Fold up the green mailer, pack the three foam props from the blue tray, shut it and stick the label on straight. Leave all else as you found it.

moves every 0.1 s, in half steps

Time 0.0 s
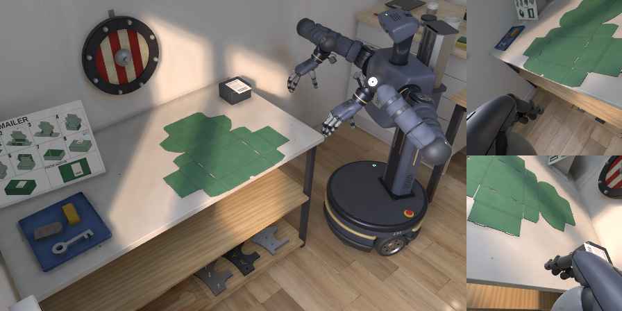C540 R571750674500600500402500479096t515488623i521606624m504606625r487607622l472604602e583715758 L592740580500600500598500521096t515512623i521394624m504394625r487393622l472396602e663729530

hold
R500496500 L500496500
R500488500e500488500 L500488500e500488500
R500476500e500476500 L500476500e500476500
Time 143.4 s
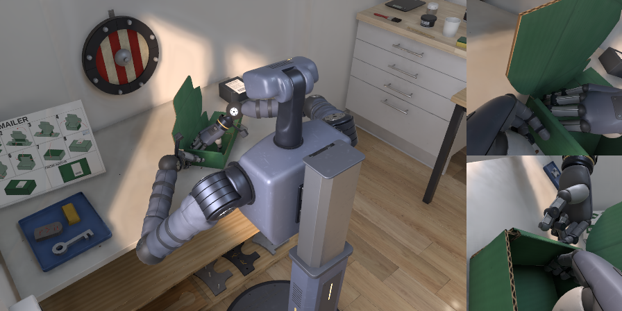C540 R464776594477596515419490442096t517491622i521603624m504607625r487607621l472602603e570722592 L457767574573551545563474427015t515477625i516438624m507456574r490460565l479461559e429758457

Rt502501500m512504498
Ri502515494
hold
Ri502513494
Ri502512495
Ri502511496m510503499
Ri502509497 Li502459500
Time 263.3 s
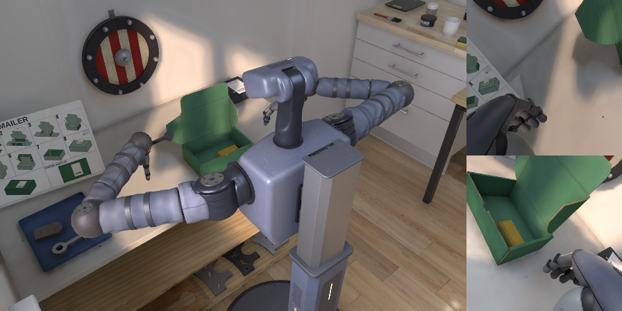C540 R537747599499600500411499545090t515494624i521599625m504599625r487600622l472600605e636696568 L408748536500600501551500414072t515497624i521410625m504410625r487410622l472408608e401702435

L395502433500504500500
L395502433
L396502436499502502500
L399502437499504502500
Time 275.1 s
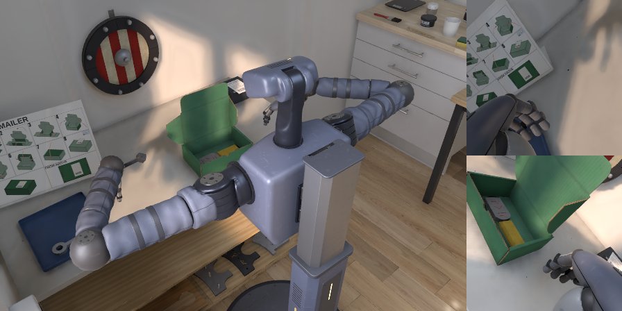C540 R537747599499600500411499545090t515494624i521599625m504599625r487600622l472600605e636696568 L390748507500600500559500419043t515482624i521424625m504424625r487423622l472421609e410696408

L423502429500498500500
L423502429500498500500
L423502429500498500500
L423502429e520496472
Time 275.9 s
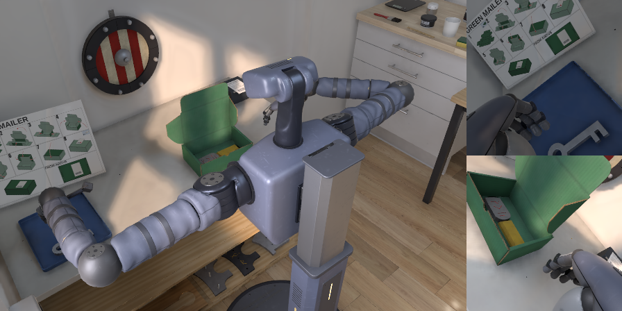C540 R536747599499600500411499545090t515494624i521599625m504599625r487600622l472600605e636696568 L356749476500600500562500421043t515482624i521424625m504424625r487423622l472421609e419692394

L474500476500500500500
L495500496
hold
hold
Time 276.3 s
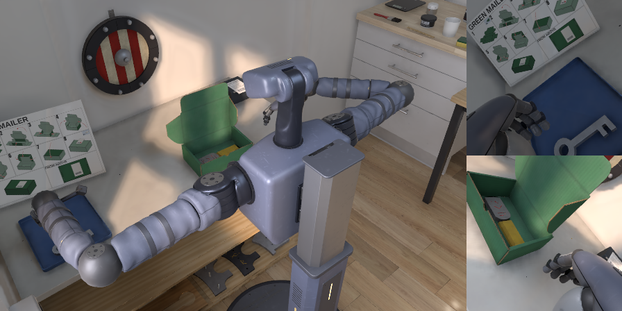C540 R537747599499600500411499545090t515494624i521599625m504599625r487600622l472600605e636696568 L354749474500600500562500421043t515482624i521424625m504424625r487423622l472421609e420692394

L507544526t500499500r500504500l500504500
L513586551t500494500i500503500m500502500
L512592553t500499500i500501500m500501500
L508576537t500495500i500503500m500502500
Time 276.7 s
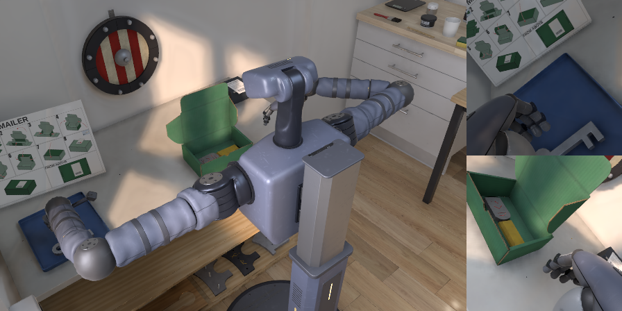C540 R536747599499600500411499545090t515494624i521599625m504599625r487600622l472600605e636696568 L356766483500600500561500421038t515479624i521426625m504425625r487427622l472425609e415694400

L507556521t499500500m500502500
L505542509t500496500m500501500
L502536501t500501500m500501500
L498532499t500497500i500503500m500504500r500505500l500505500
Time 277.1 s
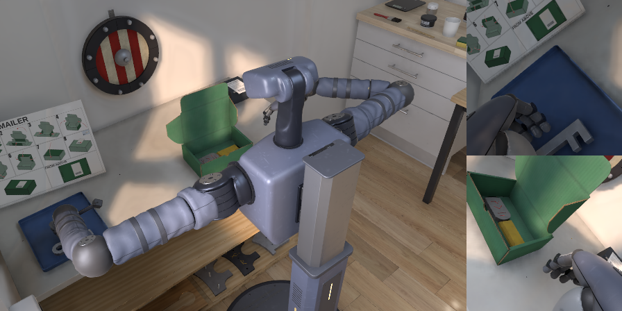C540 R537747599499600500411499545090t515494624i521599625m504599625r487600622l472600605e636696568 L357775485500600500562500421035t515477624i521428625m504427625r487427622l472425609e412696404

L500518500t500496500i500504500m500505500r500506500l500506500
Li500504500m500505500r500506500l500506500
Lt500496500i500504500m500505500r500506500l500505500
Lt500496500i500504500m500505500r500506500l500505500
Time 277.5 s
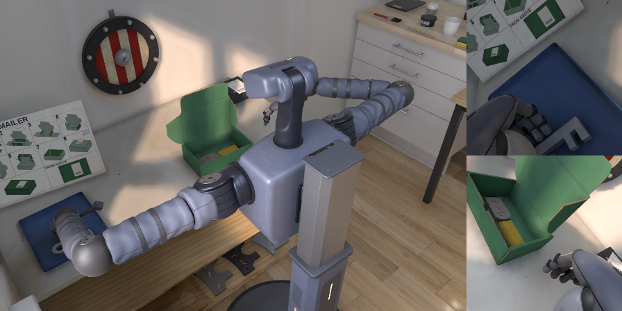C540 R537747599499600500411499545090t515494624i521599625m504599625r487600622l472600605e636696568 L357777485500600500562500421024t515472624i521433625m504434625r487435622l472433609e412697405

Lt500496500i500504500m500505500r500506500l500505500
Lt500496500i500504500m500505500r500506500l501505500
L500500500t500496500i500504500m500505500r500506500l501505500
Lt500496500i500504500m500505500r500506500l500505500
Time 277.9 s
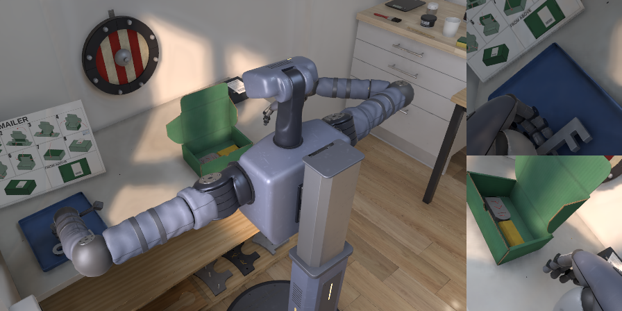C540 R537747599499600500411499545090t515494624i521599625m504599625r487600622l472600605e636696568 L357777485500600500562500421013t515467624i521438625m504440625r487443622l473439609e412697404

Lt500496500i500505500m500505500r500506500l500504500
Lt499500500i500505500m500505500r500506499l500504500
Lt500496499i500501500m500500499r500501499l500502500
Lt500491497i500502499m500500499r500499500
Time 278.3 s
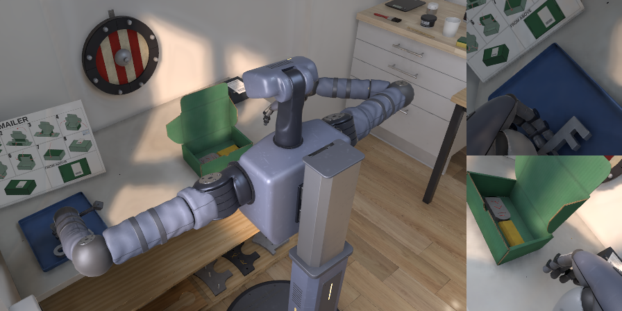C540 R537747599499600500411499545090t515494624i521599625m504599625r487600622l472600605e636696568 L357777485500600500562500421011t516468625i521440626m504443625r487446622l472444609e412697405

Lt501486496i500503498m500500499r500497500
Lt500489496m500502499r501500500
Lt500490497i500506498m500504499r501503499l500501500
hold
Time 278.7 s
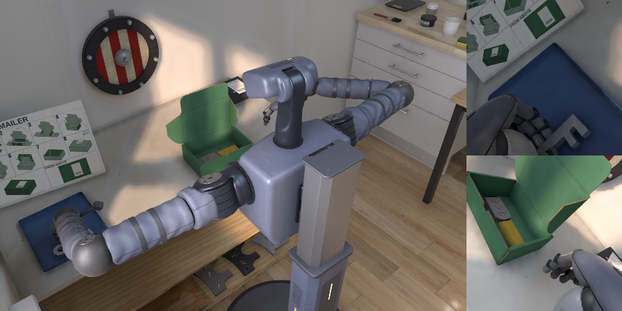C540 R537747599499600500411499545090t515494624i521599625m504599625r487600622l472600605e636696568 L357777485500600500562500421010t516465624i521439625m504442625r488445622l472444609e412697405

hold
L500476500r500502499
L503450504
L523424520
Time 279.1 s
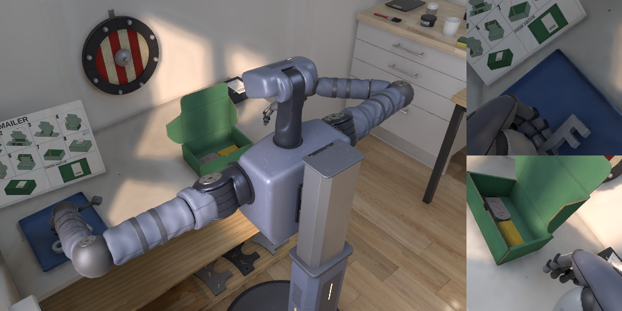C540 R536747599499600500411499545090t515494624i521599625m504599625r487600622l472600605e636696568 L358770486500600500562500421010t516466624i521439625m504442626r487446622l472445609e413696403

L548408539
L558412550500502500500
L559428551
L569448560
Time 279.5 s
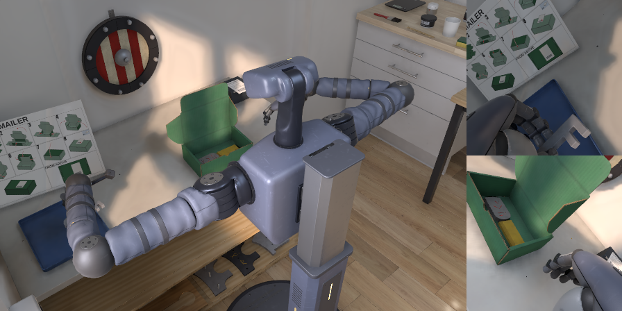C540 R537747599499600500411499545090t515494624i521599625m504599625r487600622l472600605e636696568 L371752497500600500561500421010t516466624i521440625m504443626r487446622l472445609e414694402

L581462571500502500500
L592478581500504500500
L598490586e466512561
L598496586501504498500e463510575
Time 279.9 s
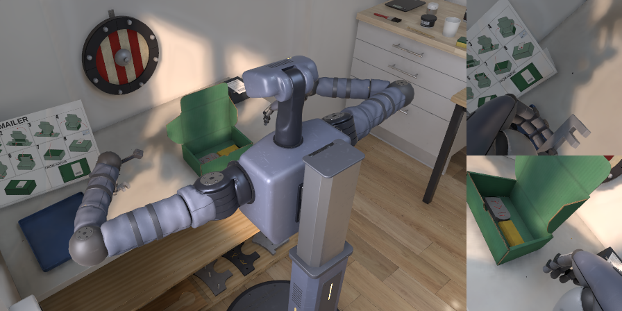C540 R537747599499600500411499545090t515494624i521599625m504599625r487600622l472600605e636695568 L392747515500600500559500420010t516466624i521440625m504443626r487446622l472445609e408697412

L597498583e465508585
L596500582500504500500e468512593
L596500582
L596500581501502498500
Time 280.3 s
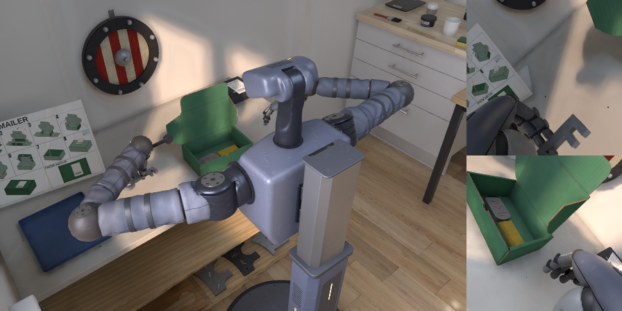C540 R537747599499600500411499545090t515494624i521599625m504599625r487600622l472600605e636696568 L413747533500600500557500418010t516466624i521440625m504443626r487446622l472445609e401699433

L596500581501504498500
L596498582
L595498584500502500500e510508634
L595500584500502500500e519502630
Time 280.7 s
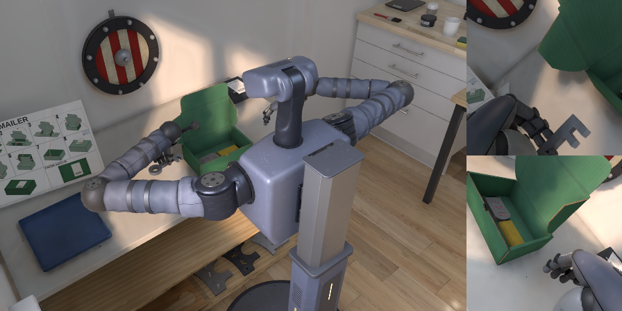C540 R536747599499600500411499545090t515494624i521599625m504599625r487600622l472600605e636696568 L434747552500600500556500417010t516466624i521440625m504443626r487446622l472445609e400703460

L595500584500504500500
L592500585
L591502587
L588504588e560502609
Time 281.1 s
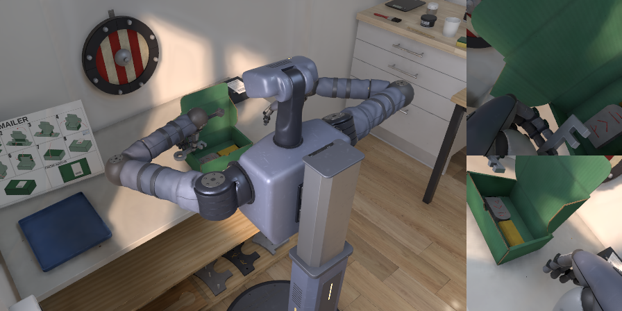C540 R537747599499600500411499545090t515494624i521599625m504599625r487600622l472600605e636696568 L454748571500600500555500416010t516466624i521440625m504443626r487446622l472445609e410704488

L588504590e568498602
L587506591e576498595
L582516587
L562538568
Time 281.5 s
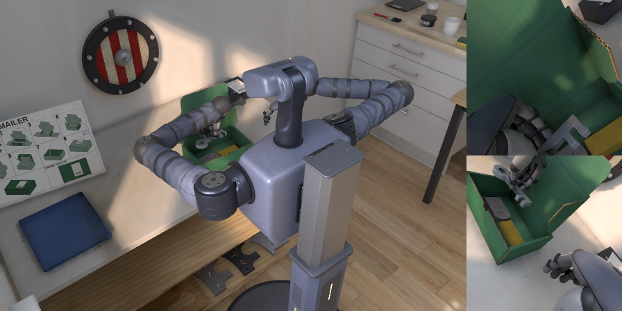C540 R537747599499600500411499545090t515494624i521599625m504599625r487600622l472600605e636696568 L473750590500600500555500416010t516466624i521440625m504443626r487446622l472445609e427704510

L541560544
L517570520
L503568504
L496554498t498490497m500503498r500501500e501526494
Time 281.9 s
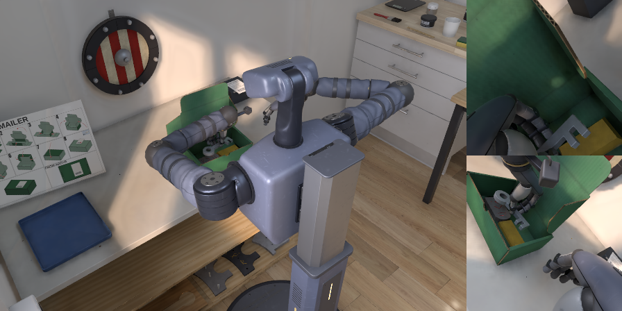C540 R536747599499600500411499545090t515494624i521599625m504599625r487600622l472600605e636696568 L476765594500600500555500416010t516466624i521440625m504443625r487446622l472445609e434712514

L498538499e500514496
L498528499
L500522500
L501514498
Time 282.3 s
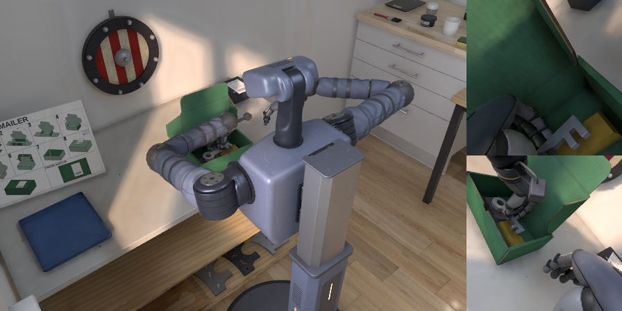C540 R537747599499600500411499545090t515494624i521599625m504599625r487600622l472600605e636696568 L476771594500600500555500416010t515466624i521440625m504442625r487445622l472445609e435715513

hold
hold
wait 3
L500504500
L500508500
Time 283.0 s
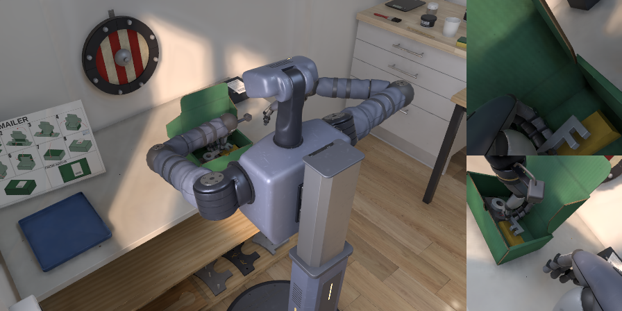C540 R537747599499600500411499545090t515494624i521599625m504599625r487600622l472600605e636696568 L476771594500600500555500416010t515466624i521440625m504442625r487445622l472445609e435716513

L500512500
L500512500
L500510500
L500512500
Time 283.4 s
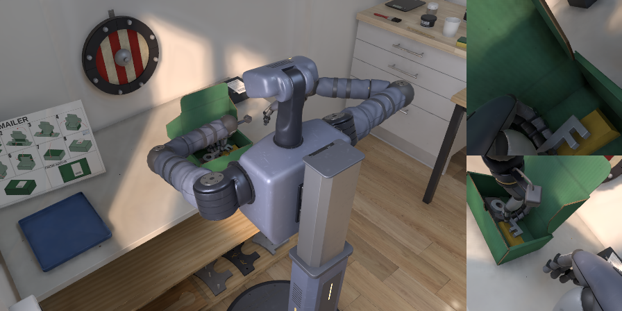C540 R537747599499600500411499545090t515494624i521599625m504599625r487600622l472600605e636696568 L476773594500600501555501416009t515466624i521440625m504442625r487445622l472445609e435717513

hold
L500500500
hold
L498500499t500490497
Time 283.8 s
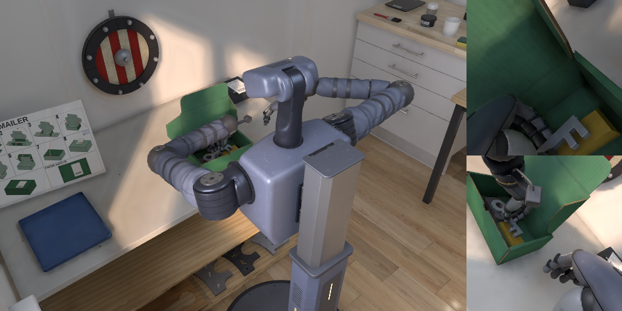C540 R537747599499600500411499545090t515494624i521599625m504599625r487600622l472600605e636696568 L476773594500600500554500416010t515466624i521440625m504442625r487445622l472445609e435717513

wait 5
Lt500494499i500503499m500502500
Lt500499500i500501500m500501500r500501500
Lt500501500i500499500m500499500r500499500l500499500
Lt500502500i500497500m500497500r500497500l500497500
hold
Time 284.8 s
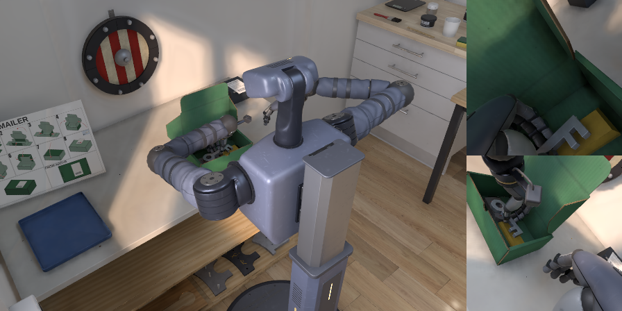C540 R537747599499600500411499545090t515494624i521599625m504599625r487600622l472600605e636696568 L476773594500600500554500416013t516468625i521438625m504441625r487444622l472443609e435717513

Lm500498500
Lt500501500i500501500m500498500r500496500l500496500
hold
Lt500506500i500497500m500495500r500491499l500492500
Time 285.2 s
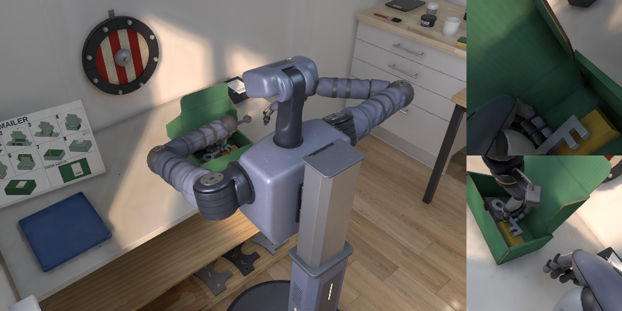C540 R537747599499600500411499545090t515494624i521599625m504599625r487600622l472600605e636696568 L476773594500600500555500416015t516468625i521438625m504438625r487440622l472439609e435717513

Ll500492500
L501500498t499506499m500496500
Lt499504499
L500480500t500501500i500499500
